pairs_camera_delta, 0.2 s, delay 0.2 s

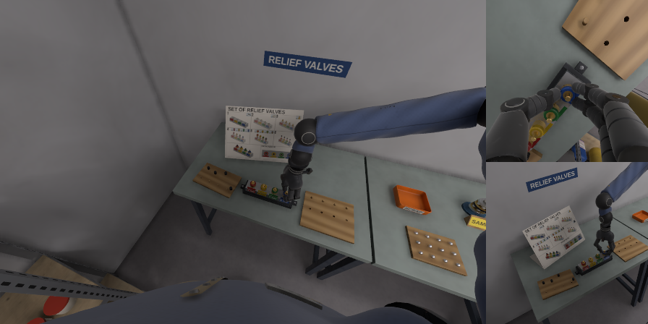R 208 143 851, 0 63 77, 23 75 -62, 18, tips 0 -22 176, 15 18 177, -15 19 178. Base. Camera 822, 0 -64 -77

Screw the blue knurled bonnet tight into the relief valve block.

position x=+1 y=+0 z=+0 rotation rx=+0.1 ry=+14.5 rz=+17.6 grip=-16 thumb thumb_x=+0 thumb_y=+18 thumb_z=-8 index index_x=+0 index_y=-11 index_z=-4 middle middle_x=+0 middle_y=-15 middle_z=-6 | base forward=+0 left=+0 turn_left=+0.0
